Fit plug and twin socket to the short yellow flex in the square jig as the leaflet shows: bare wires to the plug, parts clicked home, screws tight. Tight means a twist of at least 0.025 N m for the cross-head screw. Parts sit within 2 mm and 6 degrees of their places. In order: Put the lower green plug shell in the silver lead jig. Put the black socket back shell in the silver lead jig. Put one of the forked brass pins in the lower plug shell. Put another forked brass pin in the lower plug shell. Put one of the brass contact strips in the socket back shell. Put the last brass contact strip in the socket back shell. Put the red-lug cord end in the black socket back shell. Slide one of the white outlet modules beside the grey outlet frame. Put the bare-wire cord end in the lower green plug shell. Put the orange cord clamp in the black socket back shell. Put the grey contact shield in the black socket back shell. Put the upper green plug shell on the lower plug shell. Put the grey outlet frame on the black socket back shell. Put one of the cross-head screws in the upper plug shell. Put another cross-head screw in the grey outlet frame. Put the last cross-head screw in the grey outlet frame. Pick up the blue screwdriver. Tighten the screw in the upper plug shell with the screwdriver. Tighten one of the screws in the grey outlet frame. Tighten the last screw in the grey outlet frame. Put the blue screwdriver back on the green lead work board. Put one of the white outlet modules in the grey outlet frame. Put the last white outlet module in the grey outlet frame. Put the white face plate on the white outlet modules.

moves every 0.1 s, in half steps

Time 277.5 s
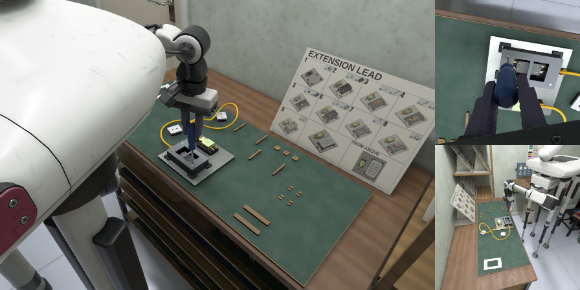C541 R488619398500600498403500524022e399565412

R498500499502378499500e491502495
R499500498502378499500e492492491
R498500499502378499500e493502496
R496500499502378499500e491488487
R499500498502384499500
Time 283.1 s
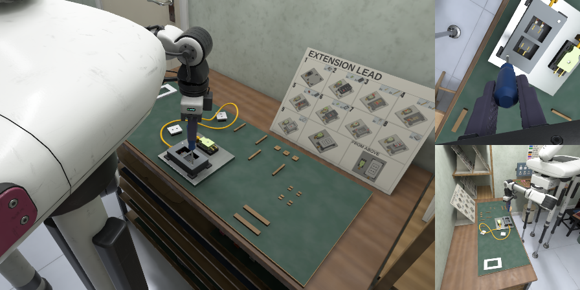C541 R488620397498600500488500599022e401565413

R499500502502378499500e496502499
R498500501502378499500e494510500
R498500501502378499500e492506498
R498500501502376501500e493502496
R498498499502378501500e492496493
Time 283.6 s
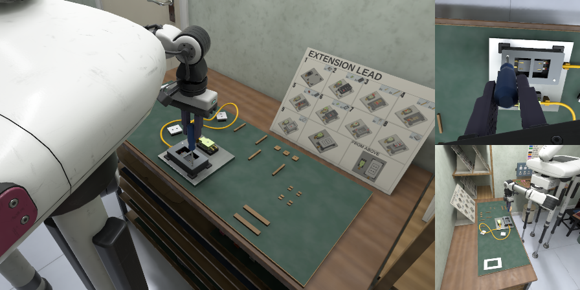C541 R488620398499600498406500535022e399565412

R498500499502378499500e490494491
R498500499502378499500e491502495
R498500499502376499500e491502495
R498500499502376499500
R497500497502386499500
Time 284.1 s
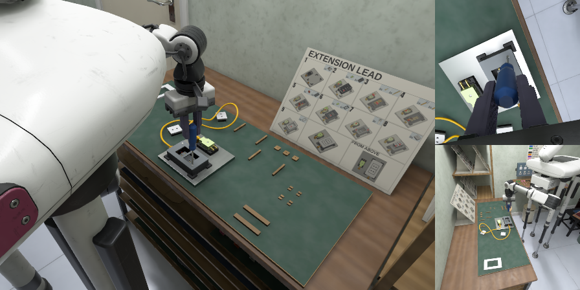C541 R487620397502600498426500433022e397563409

R499500498502426501500
R500500500500470500500
hold
hold
R498506499
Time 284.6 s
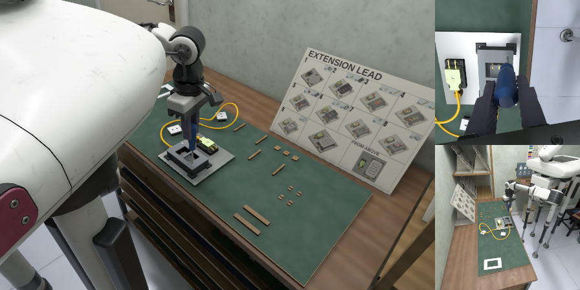C541 R487620397502600499452500412022e396558406

R498510499500508500500
R500510500500548500500
R502506501498594499500
R503506503498618501500
R503506503498624501500e517566539
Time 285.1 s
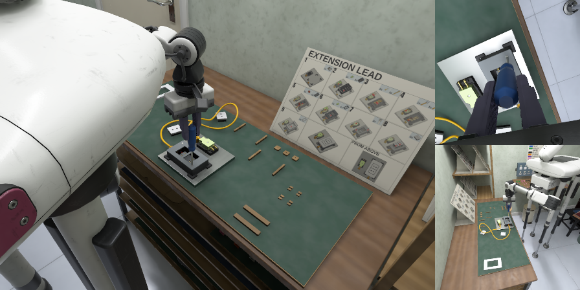C541 R487620397501600498414500449022e397567412

R504506501498624501500
R504504501498624499500e519550527
R504504501498624501500e514526517
R502504499498624501500e510496503
R502504499498624499500e510502503
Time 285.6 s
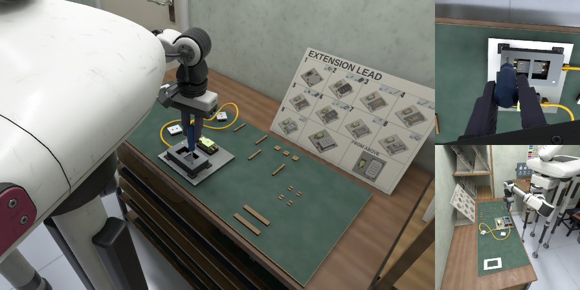C541 R488621397498600498415499553022e402576417

R502504499496624499500e504500501
R502504499496624501500e502490499
R501504496498624501500e503502503
R501504496498624501500e501506504
R499504498498626501500e499496498
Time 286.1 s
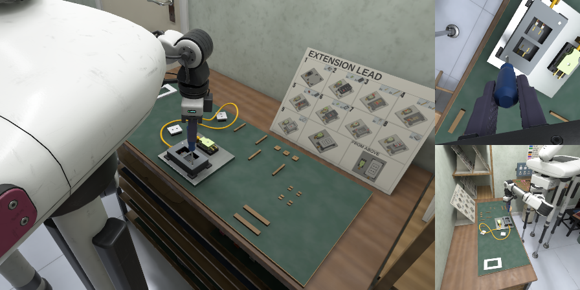C541 R488621397498600501508499600022e403575418

R499504498496626501500e496502499
R499504498498624501500e494502498
R499504498498624501500e498510501
R498504499498624501500e494506498
R496504499498624501500e492508498
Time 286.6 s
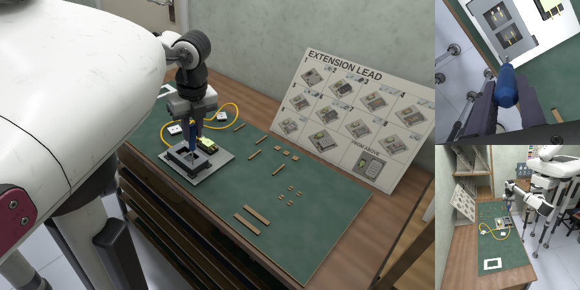C541 R488621396499600502592500538022e402575417

R496504501498624501500e494512498
R498504501498624501500e492508498
R498504501497624503500e495516503
R498504501498624501500e492508498
R498504501498624501500e491500495
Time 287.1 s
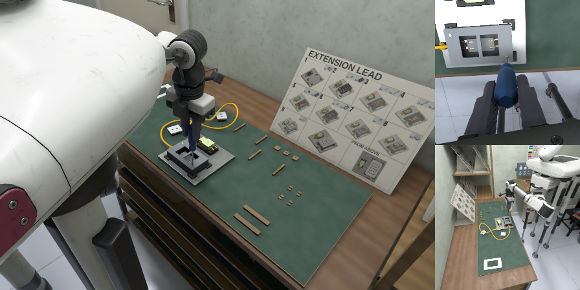C541 R487621396502600501576500436022e400578417

R498504501498624501500e494506498
R499504504499618502500e503530509
R499498504500576500500
R499494502500524500500
R500492500500458500500
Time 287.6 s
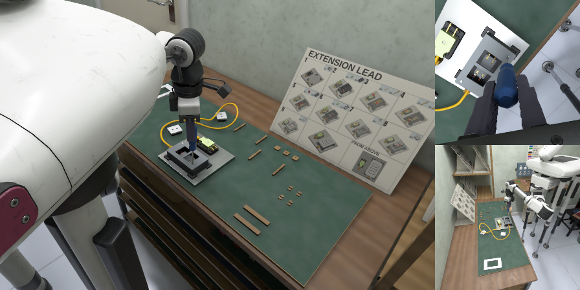C541 R487620397503600500511500401022e400582418

R501496498502408501500e491444481
R501498498502382501500e488426471
R501500496502378499500e492442477
R502500499502378499500
R502500499502378499500e502468488
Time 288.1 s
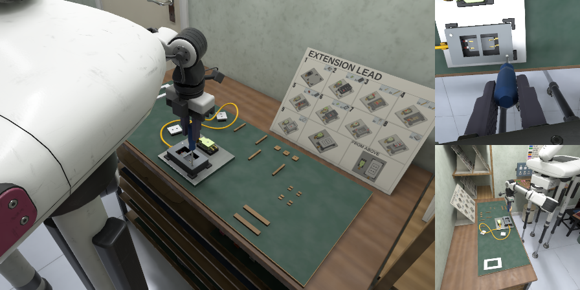C541 R487620396501600502588500452022e399567413

R502498501502378499500e506484495
R502500501502378499500e506492500
R502500501502378499500e510496503
R502500501502378499500e509502505
R502500501502378499500e508498502
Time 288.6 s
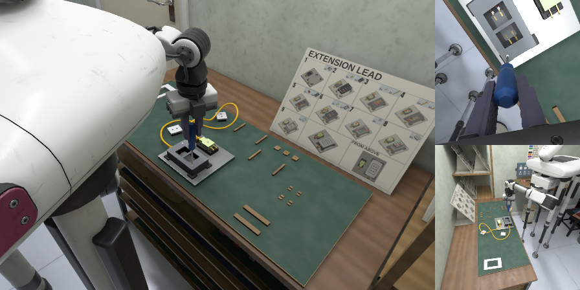C541 R488619396499600502583500556022e400565412

R501500502502376501500e505498504
R501500502502376501500e505504506
R501500502502378499500e501496498
R501500502502378499500e499498498
R499498502502378499500e498504499
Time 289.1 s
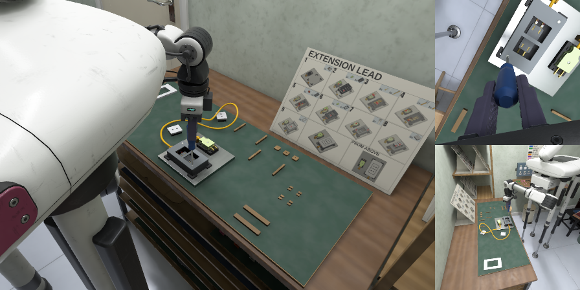C541 R488620397498600500488500599022e401564412

R498500501502378499500e495502496
R498500501502378501500e495500496
R498500501502376501500e496508501
R498500501502376499500e492498493
R498500501502378499500e490498493
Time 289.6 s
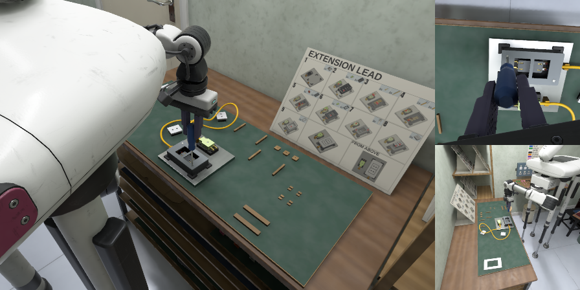C541 R488620398499600498406500535022e399565412

R496500499502378499500e490496491
R498500499502378499500e494508498
R498500499502376499500e493490489
R499500498502376499500e492492491
R499500498502386501500
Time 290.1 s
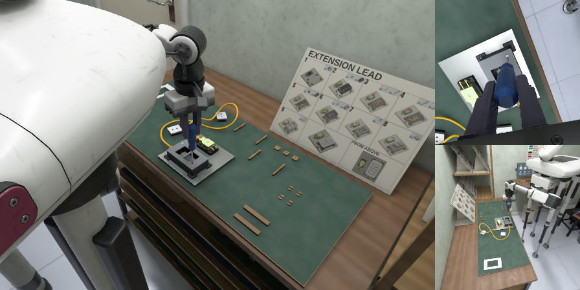C541 R487620397502600499426500432022e397563410

R501500498500426500500
hold
hold
hold
R498508499501500498500
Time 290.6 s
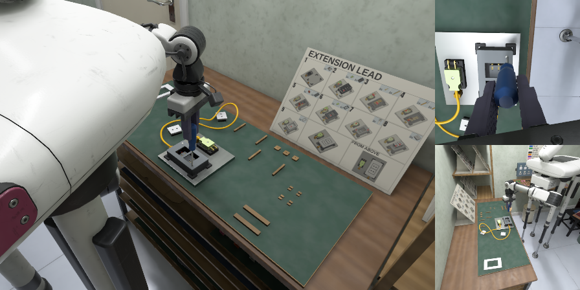C541 R487620397502600499452500412022e396560408

R498514501501508498500
R499512502500548500500
R501510502499592502500
R503510503499618502500
R503508503499624502500
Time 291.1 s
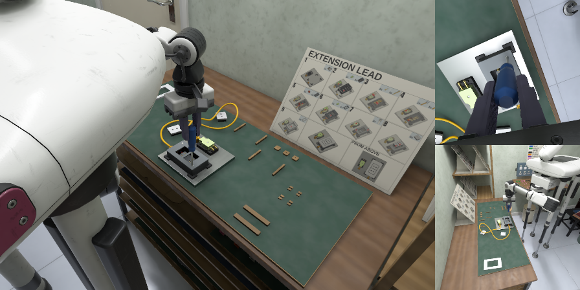C541 R487621397501600498414500449022e398570413

R503508503498624499500e520564531
R503508503498624499500e514532517
R504508501498624499500e506506506
R504508499498624499500e507500504
R504508499498624499500e506492500
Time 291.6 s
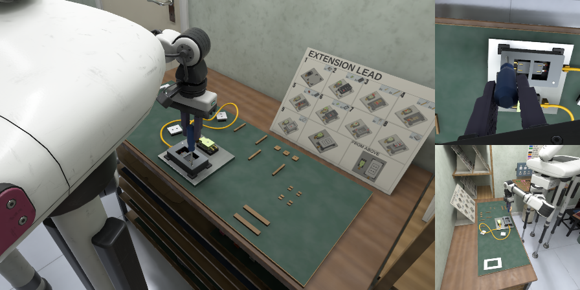C541 R487621397499600498415500553022e401576417

R502508499498624499500e506498502
R502508499498624499500e503504503
R502508499496626499500e502496499
R501508498496626501500e502502501
R501508496496624501500e499504502
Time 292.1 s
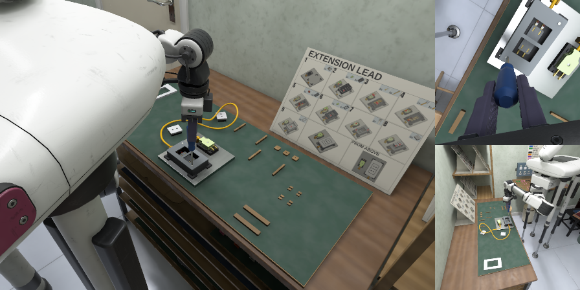C541 R488621397497600500509500600022e403575417

R499508496498624501500e498506501
R499508498496624501500e496510501
R497508497496624501500e492508498
R497508497496624501500e496514501
R496508499498624501500e492508498
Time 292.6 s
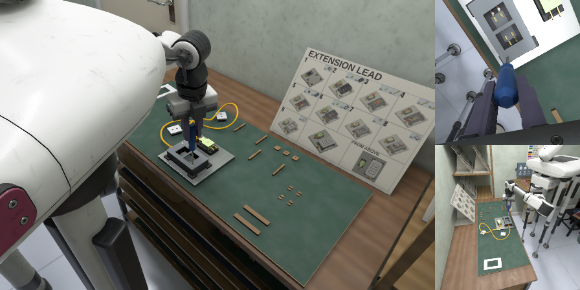C541 R488621396500600503592499539022e402576417

R498508499497624503500e496512501
R498508501497624503500e494508498
R496508501497626503500e492508498
R496508501498626501500e494514498
R498508501499624502500e494508498
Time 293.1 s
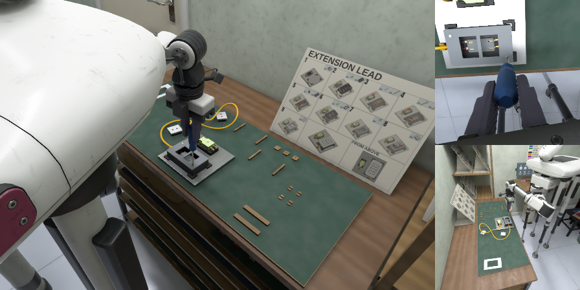C541 R487621396502600502576499435022e400578417

R497508503499624504500e503520505
R499506504499616502500e507542512
R499500504499576502500
R499494502499524502500
R500492500500458500500e495468490
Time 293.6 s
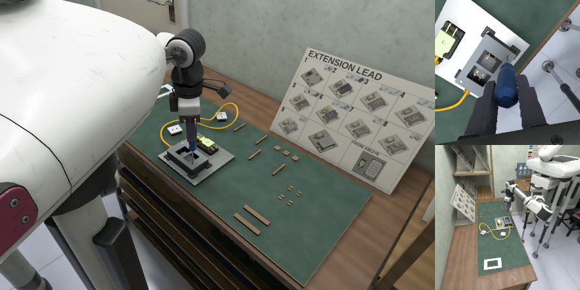C541 R487620397502600500512500401022e401584419

R501494498502408499500e486440479
R501500498502384499500e485428473
R501500498502378499500e492442477
R501500498502376499500
R502500499502378499500
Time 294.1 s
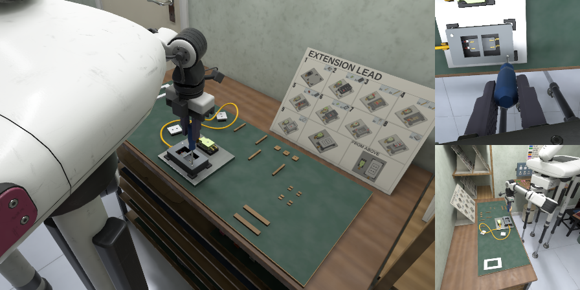C541 R487620396501600502588500453022e399569413

R502500499502378499500e503468489
R502498499502378499500e510494503
R502500501502378499500e508504507
R501500502502378499500e506496502
R501500502502378499500e505500504
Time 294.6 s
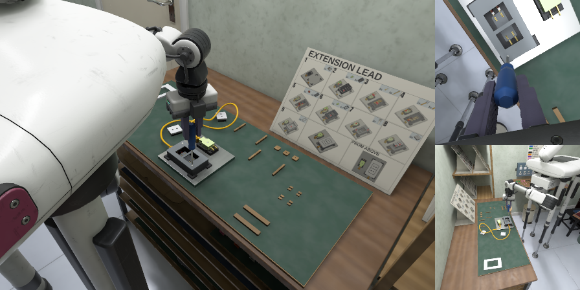C541 R488620397499600502583500556022e400564412

R501500502502378499500e505504506
R501500502502378499500e503502503
R501500502502376499500e502502501
R502500501502376499500e499508504
R499500502501378498500e497498495
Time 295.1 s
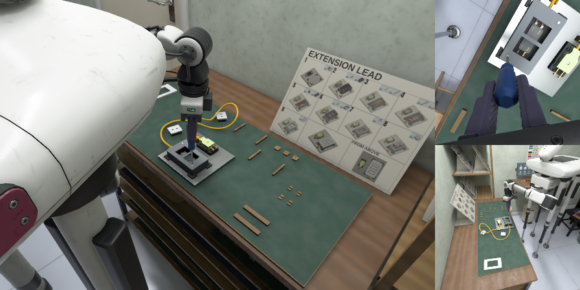C541 R488620397498600500488500599022e401565413

R499500502502378499500e493496496
R498500501502378501500e494502498
R498500501502378501500e492502498
R498500501502376499500e491504495
R498500499502376499500e488510498
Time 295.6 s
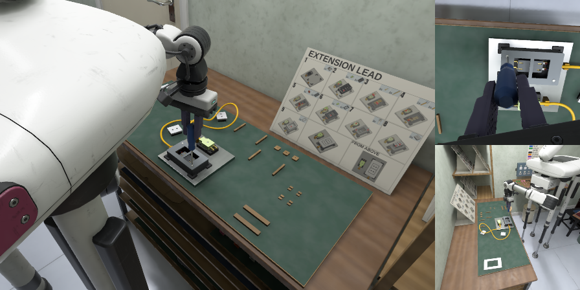C541 R487620398499600498406500535022e399565412

R498500499502378499500e490498493
R498500499502378499500e492496493
R496500499502378499500e492496491
R498500499502378499500
R498500499502384499500
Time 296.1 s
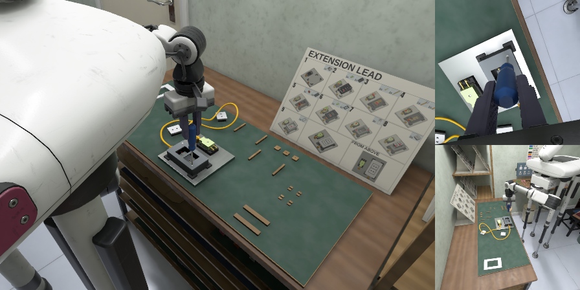C541 R487620398502600499426500433022e397563409

R499498498500426500500
R499500498500470500500
R500500500
hold
hold
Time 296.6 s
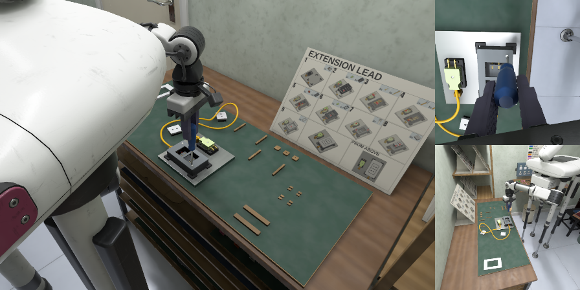C541 R487620397502600499452500412022e396558406

hold
R500512500
R500520500500508500500
R502516501498548499500
R501514502498594499500
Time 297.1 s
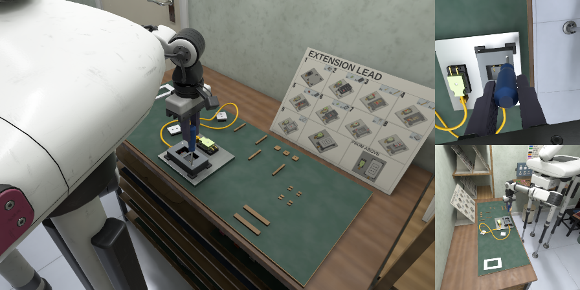C541 R487621397502600499434500425022e396560408

R503514503496618501500e511568539
R504514501498624501500
R504514501498624499500
R504514501496624499500e515570532
R504514501496624501500e511534518
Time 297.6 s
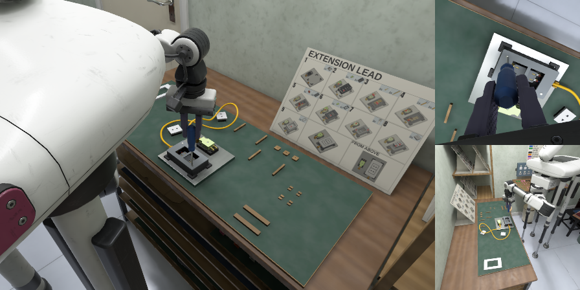C541 R487621398499600498403500522022e401576417

R504514499496626501500e512514510
R502514499498626499500e505508504
R502514499496624499500e500500500
R501514498496624501500e501504502
R501514498496624501500e499504502
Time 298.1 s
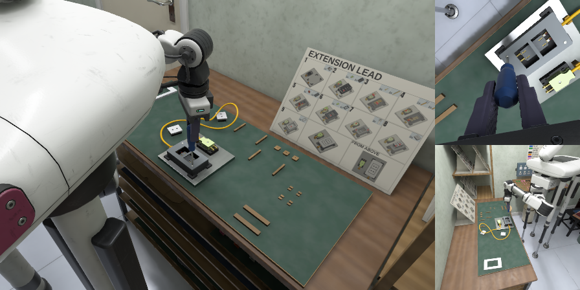C541 R488621397497600500475500597022e403576418

R501514498498626501500e499506502
R499514498496626501500e500506500
R499514498498626501500e497498497
R499514498498624501500e494502498
R498514499498624501500e496508499
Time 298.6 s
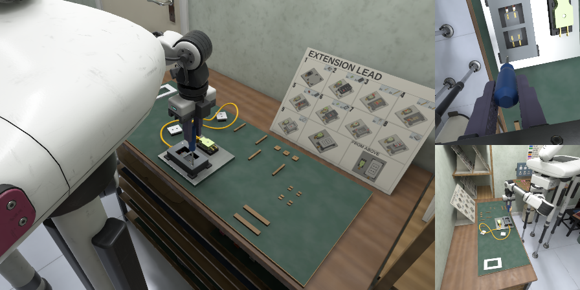C541 R488621396498600502575500566022e403575417

R498514499496624501500e492510498
R496514501496624501500e490520499
R496514499498626501500e492518500
R498514501498626501500e495524503
R498514501497626503500e492512500
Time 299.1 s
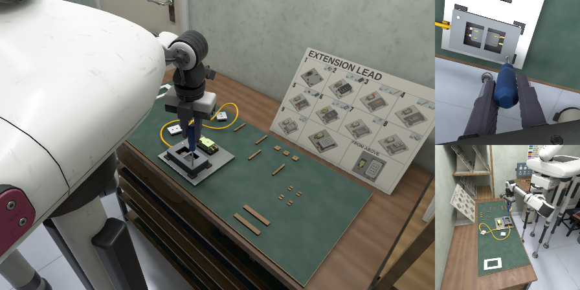C541 R487621396501600503593500464022e401577417

R498514501497624503500e493518502
R498514501498624501500e490512497
R497514503498624501500e499530504
R497514503498616501500e507548511
R499514502498576501500e507544512
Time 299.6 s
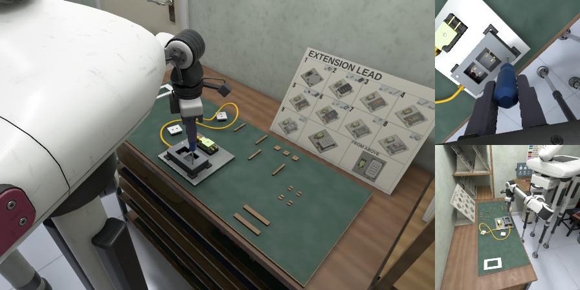C541 R487621397503600501516500401022e400583418

R499514502498532501500
R500514500499508502500
hold
R500510500
R499498502
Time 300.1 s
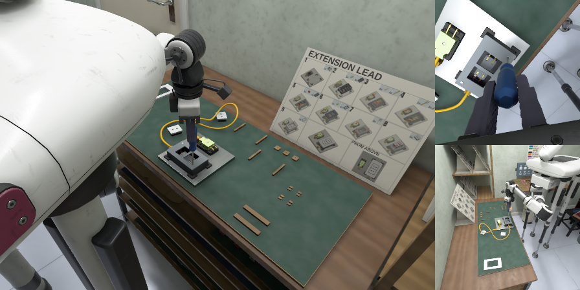C541 R487621397503600501510501400022e401584419

R498478501
R497452503
R494436506500498500500e500468494
R489450515500490500500e488468486
R479470527500480500500e463462470
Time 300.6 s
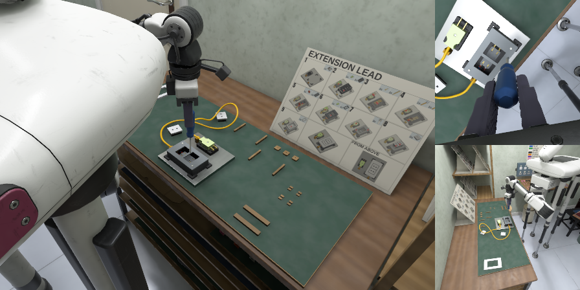C541 R485610399503600501514500401022e401579417

R463488545500464500500e443462453
R449496564500452500500e434478449
R439500578500446500500e438494450
R435500583500442500500
R433500582501440502500e451480447
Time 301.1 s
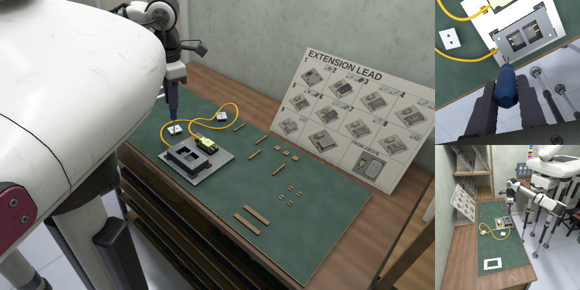C541 R471609417502600500556499417022e385575406

R433498584501440502500e459462443
R434498585502442501500e469466451
R434498585502442501500e477484466
R434500585502440501500e484490476
R434498585502440501500e490492484
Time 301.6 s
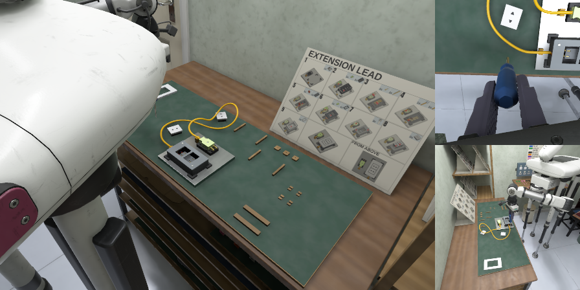C541 R454608440501600501590500457022e378569395

R434498585500440500500e497490491
R434498585500440500500e501492496
R434500585502440501500e506492502
R434498585501442502500e510494509
R436498585501442502500e514494515
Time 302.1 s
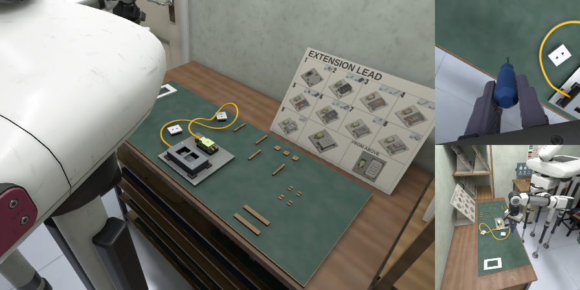C541 R436608462500600500600500509022e378567394

R436498585502440501500e519494520
R436500585502440501500e524494524
R436498585502440501500
R439498584502444501500
R445500577500446500500
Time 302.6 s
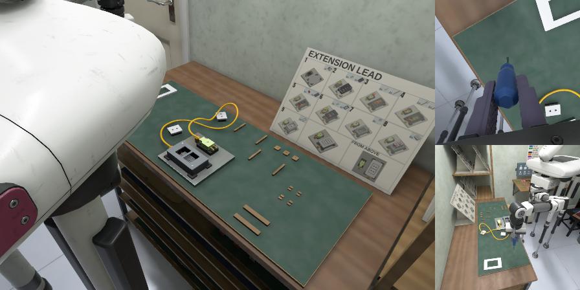C541 R419608483500600500581500558022e384567401

R459502561500450500500e532502531
R475508542503458503500
R486526525510476509500
R495548515514492515500
R508568500518500522500
